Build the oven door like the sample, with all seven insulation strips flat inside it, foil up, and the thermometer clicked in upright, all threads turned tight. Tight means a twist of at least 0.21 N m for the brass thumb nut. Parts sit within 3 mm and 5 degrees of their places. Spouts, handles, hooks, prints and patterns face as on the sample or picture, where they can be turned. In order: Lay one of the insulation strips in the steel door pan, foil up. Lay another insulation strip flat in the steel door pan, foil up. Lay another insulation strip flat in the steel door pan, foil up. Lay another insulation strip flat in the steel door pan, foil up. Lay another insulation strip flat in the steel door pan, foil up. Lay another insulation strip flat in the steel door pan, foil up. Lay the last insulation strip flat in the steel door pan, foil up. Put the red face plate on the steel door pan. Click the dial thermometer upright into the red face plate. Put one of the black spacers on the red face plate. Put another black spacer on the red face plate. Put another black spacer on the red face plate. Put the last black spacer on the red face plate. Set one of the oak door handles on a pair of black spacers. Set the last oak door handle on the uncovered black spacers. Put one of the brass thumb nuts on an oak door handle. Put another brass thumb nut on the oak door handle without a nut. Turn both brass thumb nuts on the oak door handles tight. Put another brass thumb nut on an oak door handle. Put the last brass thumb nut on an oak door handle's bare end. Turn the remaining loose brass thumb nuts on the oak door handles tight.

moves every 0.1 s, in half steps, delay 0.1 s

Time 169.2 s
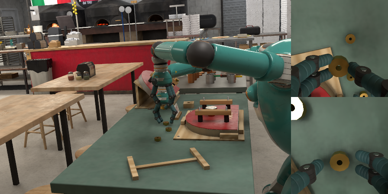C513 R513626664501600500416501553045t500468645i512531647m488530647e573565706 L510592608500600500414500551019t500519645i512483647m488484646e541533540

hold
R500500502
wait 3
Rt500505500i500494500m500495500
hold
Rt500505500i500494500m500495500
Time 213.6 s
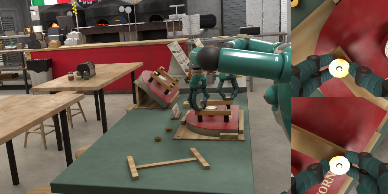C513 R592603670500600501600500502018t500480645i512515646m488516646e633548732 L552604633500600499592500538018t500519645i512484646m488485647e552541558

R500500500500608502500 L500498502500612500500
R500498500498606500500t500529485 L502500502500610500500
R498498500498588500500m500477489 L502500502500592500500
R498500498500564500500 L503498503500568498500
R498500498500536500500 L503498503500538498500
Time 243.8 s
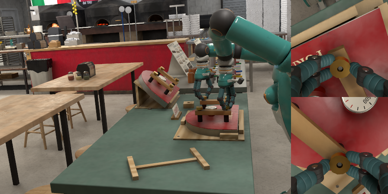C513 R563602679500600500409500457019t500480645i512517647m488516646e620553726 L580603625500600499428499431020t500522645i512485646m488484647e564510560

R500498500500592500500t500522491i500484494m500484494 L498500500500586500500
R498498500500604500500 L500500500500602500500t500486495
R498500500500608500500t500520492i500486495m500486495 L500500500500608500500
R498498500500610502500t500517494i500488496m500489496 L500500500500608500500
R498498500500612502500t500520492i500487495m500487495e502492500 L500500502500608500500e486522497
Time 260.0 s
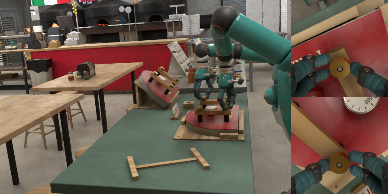C513 R563603679500600500413500450026t500478646i512521647m488522647e620554726 L580603625500600499433499425027t500523646i512478646m488479646e567507562

Rt500500499i500493499m500495500 Li500505500m500504500
Rt500500499i500498499m500495500 Li500505500m500504500
Ri500499499m500495500 Li500501500m500504500
Rm500498500 Li500499500m500504500
Rt500509497i500491497m500495498 Lt500497499i500503499m500502499
Rt500515495i500486495m500490496 Lt500489497i500509497m500507497
Rt500516494i500485495m500489495 Lt500487496i500511497m500508497
R500500500500514500500 L500500500500512500500t500487495i500511496m500510496
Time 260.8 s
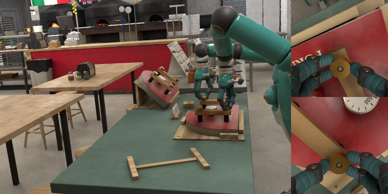C513 R563603679500600500413500450019t500479645i512517647m488515646e620554726 L580604625500600500433499426021t500522645i512484646m488484646e567507562

R500500500500538500500m500489496 L500500500500532500500t500487495i500512496m500511496
R500500502500566500500 L500500500500560500500t500486495
R500500502500590500500 L500500500500586500500
R500500500500604500500e502492500 L500500500500602500500e483524492
R500500500500610500500 L500500500500606500500
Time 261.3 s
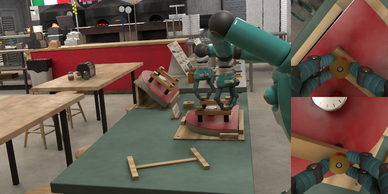C513 R563603679500600500400500503019t500479645i512517647m488515646e620554726 L580604625500600500405500468020t500521645i512485646m488485646e564511560

R500500500500612502500 L500500502500608500500
R500500500500610502500 L500500502500608500500
R500500500498610500500 L500500502500608500500t500484494i500513495m500512496
R498500500498612500500 L500500502500608500500t500482493i500515494m500514495e489520495
R498500500500612500500 L500500502500608500500t500480492i500516493m500515494
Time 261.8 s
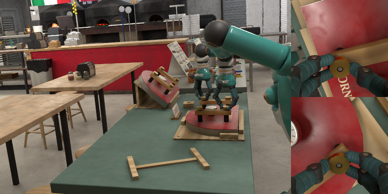C513 R563603679500600500451500587019t500479645i512516647m488515646e620553726 L580604625500600499423501563019t500521645i512485646m488485646e559518558

R498500500500610500500t500516494e500490500 L502500502500606500500
R498500500500610500500t500518493i500485495m500487495 L502500502500608500500
R498500500500610502500t500520492i500483494m500486494 L502500502500608500500
R498500502500610502500t500521491i500482493m500485493 L502500502500608498500e491520496
R498500502500610500500 L502500500500608498500
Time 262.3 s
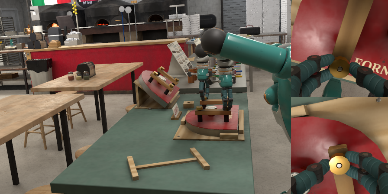C513 R563603679500600500550500587019t500480645i512516647m488515646e620552726 L580604625500600499512501599019t500521645i512485646m488485646e556525557

R498500502500610500500 L502500500500608500500
R498500502500610500500 L502500500500608500500
R498500502500612500500e502492500 L502500500500608500500e494516499
R498500502500612500500 L502500500500606500500t500483493i500515494m500514495
R498500502500610502500 L502500500500608500500t500481492i500516493m500515494
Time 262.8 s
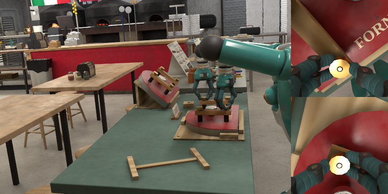C513 R563603679500600500600500491018t500480645i512516647m488515646e620551726 L580604626500600499594500534019t500521645i512485646m488485646e554531556

R500500502500610502500 L502500500500608500500
R500500502500612500500 L502500500498608500500e496512499
R500500502500612500500 L502500500498608500500
R500500502500610500500 L502500500500608500500
R500500502500610500500 L500500498500608498500t500484494i500515495m500514495
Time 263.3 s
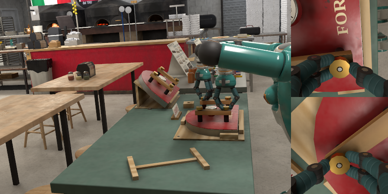C513 R563603679500600500553500415018t500480645i512516647m488515646e620550726 L581604626500600499585500447019t500521645i512485646m488485646e553535557

R500500502500610500500e502490500 L500500498500606498500t500487495i500512496m500511496e498512500
R500500502500612500500 L500500500500608500500t500485495i500513495m500512496
R500500502500598500500 L500500500500596502500t500483494i500515494m500514495
R500500502500576500500 L500500500500574500500t500487495i500512495m500511496
R500500502500550500500t500518493i500484494m500487495 L500500500498548500500
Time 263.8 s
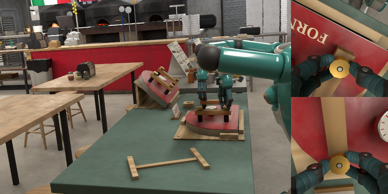C513 R563603679500600500456500410018t500480645i512516647m488515646e620549726 L581604626500600500502500400019t500521645i512485646m488485646e552540556

Rt500515494i500486495m500489496
Rt500517493i500485494m500487495 L500500500500504500500
Rt500519492i500483493m500485494
Rt500520492i500482493
Rt500510496i500491497m500492497 Lt500493498i500506498m500505498
R500498502t500499500i500500501m500500501 L500498500t500501500i500501500m500501500
R500496502t500498500i500501500m500502500 L500496500t500502500i500499500m500499500
